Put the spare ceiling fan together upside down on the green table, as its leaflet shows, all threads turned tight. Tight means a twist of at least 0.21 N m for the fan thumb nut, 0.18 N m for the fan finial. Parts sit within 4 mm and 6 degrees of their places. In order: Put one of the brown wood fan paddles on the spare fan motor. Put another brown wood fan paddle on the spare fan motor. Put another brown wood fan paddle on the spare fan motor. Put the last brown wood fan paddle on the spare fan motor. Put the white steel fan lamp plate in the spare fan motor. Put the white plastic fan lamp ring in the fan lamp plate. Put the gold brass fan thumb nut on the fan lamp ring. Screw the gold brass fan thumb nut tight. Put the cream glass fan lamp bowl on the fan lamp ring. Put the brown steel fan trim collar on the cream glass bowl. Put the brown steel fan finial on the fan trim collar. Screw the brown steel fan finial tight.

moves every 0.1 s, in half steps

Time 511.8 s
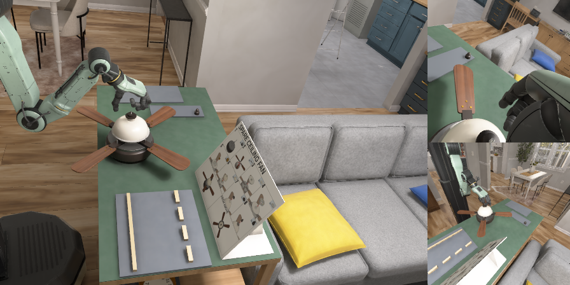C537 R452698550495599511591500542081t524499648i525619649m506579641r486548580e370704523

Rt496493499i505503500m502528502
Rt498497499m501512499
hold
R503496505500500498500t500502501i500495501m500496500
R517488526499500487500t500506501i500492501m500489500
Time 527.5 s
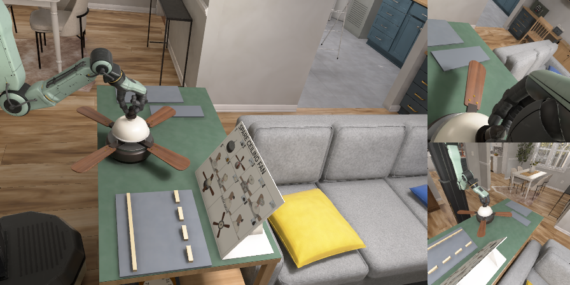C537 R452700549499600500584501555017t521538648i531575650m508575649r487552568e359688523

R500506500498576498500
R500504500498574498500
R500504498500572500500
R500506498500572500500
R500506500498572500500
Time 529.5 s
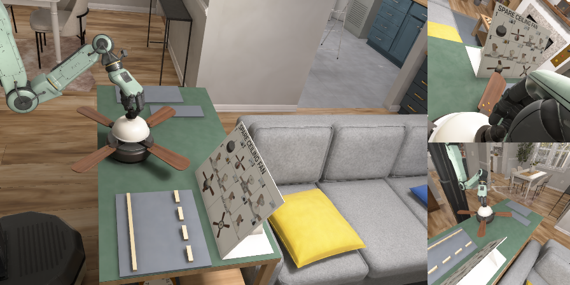C537 R452700549500600499585500447023t521535648i531577650m508577649r487552568e359688528

R498498498500422500500t498493500r500498507
R500500500502424500500t498496500r500497508
R502500500502428498500r500498507
R502500500500428498500i500501500r500499505
R500498500500428498500
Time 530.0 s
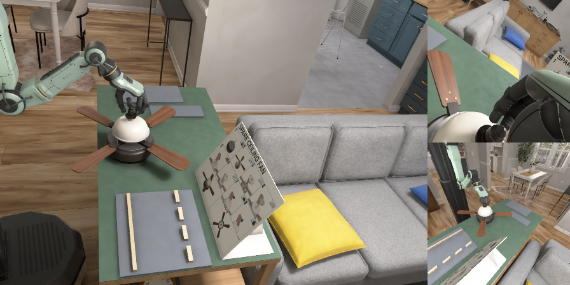C537 R452700549500600499599501516033t519530648i531582650m508582649r487548578e352689523

R500498498502430500500
R502500498502428500500
R502500500502424500500
R502500500500420502500
R502500500500414502500
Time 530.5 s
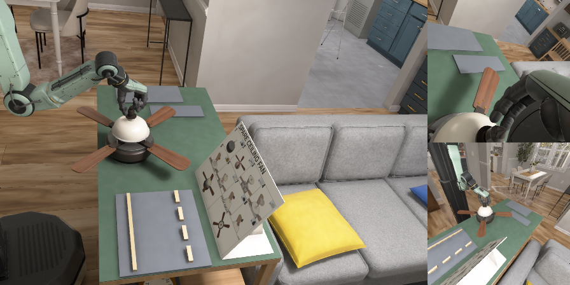C537 R452700549501600499558501582034t519530648i531583650m508582649r487548579e363688523

R500500498502416502500
R500498498502448502500
R500498498500482502500
hold
R498500502
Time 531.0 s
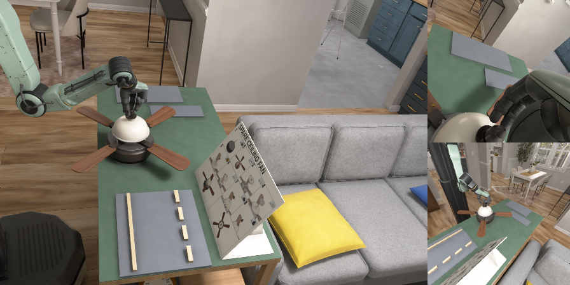C537 R452700549500600499528501596034t519530648i531583650m508582649r487548579e374686522

hold
hold
hold
R500502500
hold
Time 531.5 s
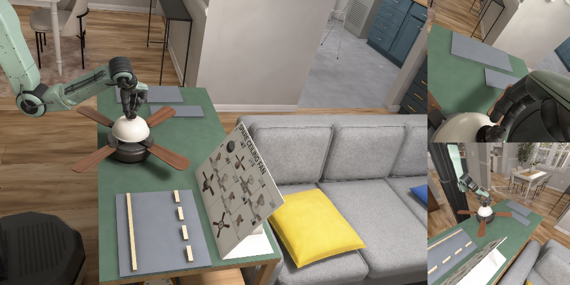C537 R452700549500600499529501596034t519530648i531583650m508582649r487548579e374686522

R500500500
hold
hold
Rt500502500i500497500m500497500
R500500500500502500500t500504500i500496500m500496500
Ri500496500m500496500
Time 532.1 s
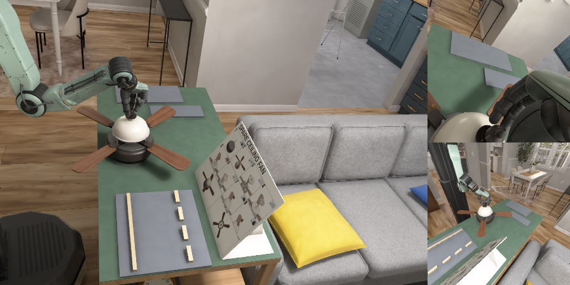C537 R452700549500600499529501596030t519531648i531580650m508580649r487548579e374686522

R500500502500502500500t500503500i500495500m500496500
R500500502500504500500t500503500i500496500m500496500
R500500500500506500500i500495500m500496500
R500500500500508500500t500503500i500495500m500496500
R500500500500516500500t500498500i500495500m500501500
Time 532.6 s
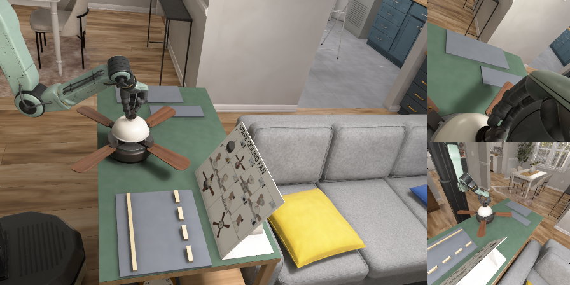C537 R452700549500600499534501594021t519535648i531574650m508575650r487548579e373686522

R500500500500546500500t501503499i499499499m500499499
R500500500500574498500t501511497i499497498m500496498r500500497
R498500500500582498500t502518495i498494497m500493497r500500496
R498498500500580498500i499493498m500493498
R500498500498576498500i499492498m499492497r500500497
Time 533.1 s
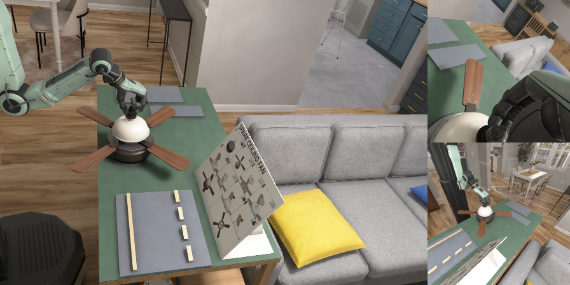C537 R452701549499600500586501551018t519537648i531573650m508575649r487548575e358688523

R500498500498572498500t502515496r500500497
R500498500498572498500r500500497
R500498500498570498500r500501497
R500498500500570500500r500501497
R502498500500572500500
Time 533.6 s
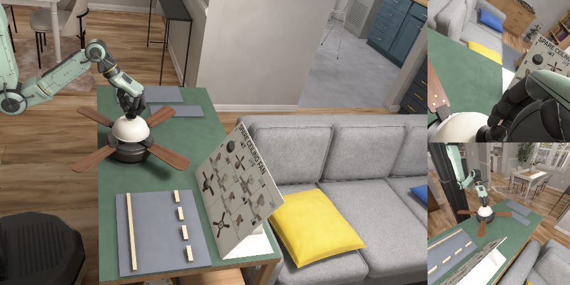C537 R452701549500600500599500485018t519537648i531573650m507574649r487549570e353689524

R502498500500574500500r500501497
R500498500500580500500
R500498500498580500500
R500498500498552500500r499502499
hold
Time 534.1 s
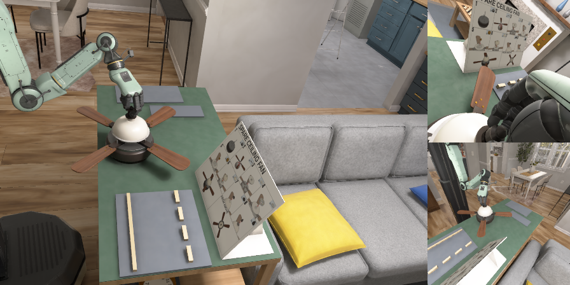C537 R452701549501600499572499431018t519537648i531573650m507574649r486551567e362687530

R500498498500502502500
hold
Rt502512497i498494498m500494498
R500498500500498500500t500505499i499498499m500498499
R500498500500496500500t499500500i500501500m500501500
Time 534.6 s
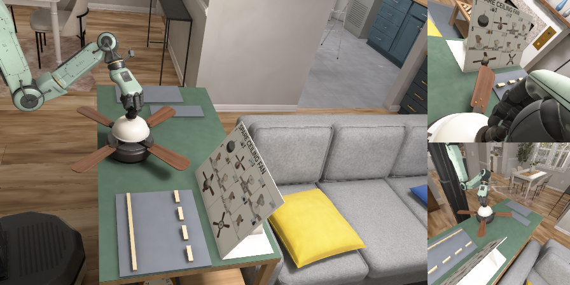C537 R452700549500600499573499432019t519536648i531574650m507574649r486552567e363687531

R500498500500496500500t500499500
R500500500500494500500i500501500m500501500
R500500500500488500500t500499500i500501500m500501500
R498500500500478500500t500498500i500503500m500503500
R498500498500456500500t500494500i500507500m500506500r500499503
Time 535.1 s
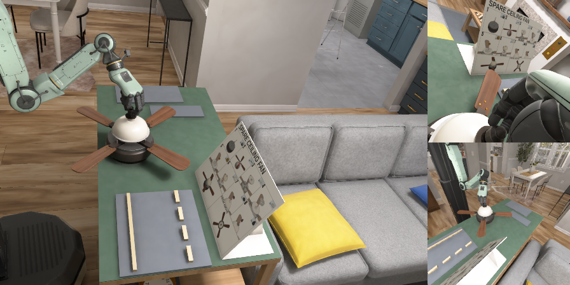C537 R452700549500600499582499443025t519533648i531577650m507577649r486552567e361688529

R500500498502434502500t500495500i500507500r500499506
R500500500502424500500t500498500r500499506
R498500500500424498500m501502500r500499506
R498500500500428498500r501498505
R500500500502428500500r501498505
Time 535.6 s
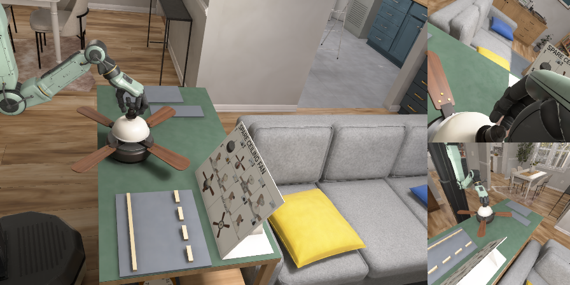C537 R452700549500600499600500510034t519530648i531583650m508583650r486549577e352689524

R502500500502428500500
R502500498500430500500
R500500498500428500500r500500501
R500500500502424500500
R500500500502422502500
